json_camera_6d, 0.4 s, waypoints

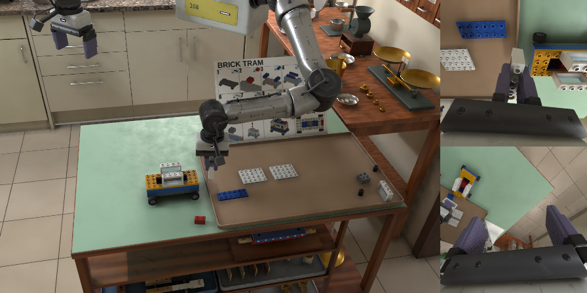R -393 -270 1181, -4 79 61, -88 -31 35, 94. L -27 52 1310, -4 79 62, -100 -1 -6, 14. Base. Camera 958, 4 -79 -61
{"right": {"position": [-0.393, -0.270, 1.181], "rotation": [-0.473, 0.524, -0.708, -0.880, -0.315, 0.355], "gripper": 0.094}, "left": {"position": [-0.027, 0.052, 1.310], "rotation": [0.039, 0.618, -0.785, -0.998, -0.008, -0.055], "gripper": 0.014}, "base": [0.000, 0.000, 0.000]}

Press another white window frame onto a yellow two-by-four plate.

{"right": {"position": [-0.393, -0.270, 1.181], "rotation": [-0.473, 0.524, -0.708, -0.880, -0.314, 0.355], "gripper": 0.094}, "left": {"position": [-0.076, 0.054, 1.320], "rotation": [0.197, 0.607, -0.770, -0.979, 0.087, -0.183], "gripper": 0.000}, "base": [0.000, 0.000, 0.000]}
